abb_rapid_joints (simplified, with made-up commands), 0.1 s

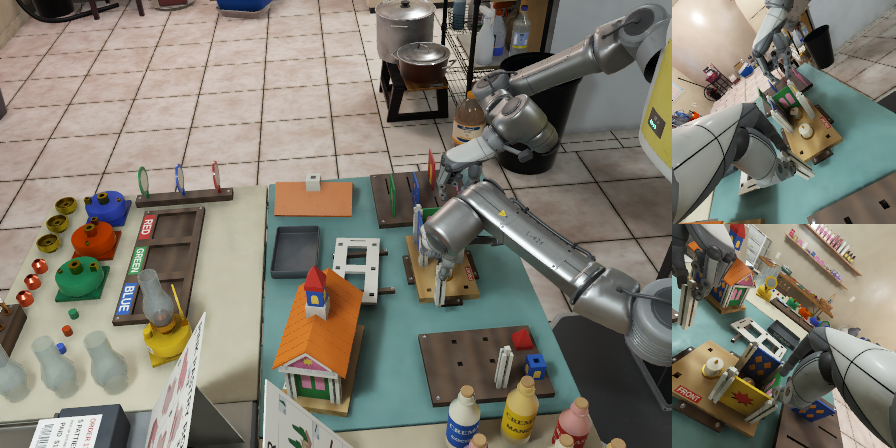R joints 45 37 -64 133 11 -103 82, 545 -74 161, 15 0 -99, 99 0 15, 8, tips 16 34 135, 16 69 135, 7 47 79, -11 43 71. L joints 53 52 -48 103 96 -68 -37, 616 148 150, -1 -2 -100, -1 100 -2, 5, tips 16 -34 134, 17 -63 135, 7 -49 68, -11 -47 60. Torso joints 710. Base. Camera 843 1014 1008, -2 -77 -64, -100 6 -5
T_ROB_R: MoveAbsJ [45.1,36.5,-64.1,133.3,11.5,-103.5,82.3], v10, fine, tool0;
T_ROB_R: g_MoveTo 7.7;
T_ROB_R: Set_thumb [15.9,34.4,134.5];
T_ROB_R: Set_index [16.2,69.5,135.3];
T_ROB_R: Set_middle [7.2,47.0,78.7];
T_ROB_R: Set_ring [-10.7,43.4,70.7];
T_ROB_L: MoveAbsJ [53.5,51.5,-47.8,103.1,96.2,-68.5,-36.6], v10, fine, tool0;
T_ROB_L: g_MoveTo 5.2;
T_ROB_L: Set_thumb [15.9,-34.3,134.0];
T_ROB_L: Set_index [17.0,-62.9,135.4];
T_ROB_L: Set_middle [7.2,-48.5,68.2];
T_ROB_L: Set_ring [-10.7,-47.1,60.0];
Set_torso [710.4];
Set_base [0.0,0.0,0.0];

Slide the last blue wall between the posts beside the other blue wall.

T_ROB_R: MoveAbsJ [42.9,44.2,-60.2,133.6,14.7,-96.6,79.8], v400, fine, tool0;
T_ROB_R: g_MoveTo 2.8;
T_ROB_R: Set_thumb [16.3,39.9,133.0];
T_ROB_R: Set_index [16.8,65.2,134.3];
T_ROB_R: Set_middle [7.1,47.3,79.4];
T_ROB_R: Set_ring [-10.7,43.5,70.8];
T_ROB_L: MoveAbsJ [55.6,46.5,-50.0,102.1,92.7,-67.0,-32.5], v300, fine, tool0;
T_ROB_L: g_MoveTo 0.0;
T_ROB_L: Set_thumb [17.8,-52.7,127.9];
T_ROB_L: Set_index [20.0,-44.9,128.4];
T_ROB_L: Set_middle [7.1,-48.0,68.4];
T_ROB_L: Set_ring [-10.6,-46.5,60.4];
Set_base [0.0,0.1,0.0];
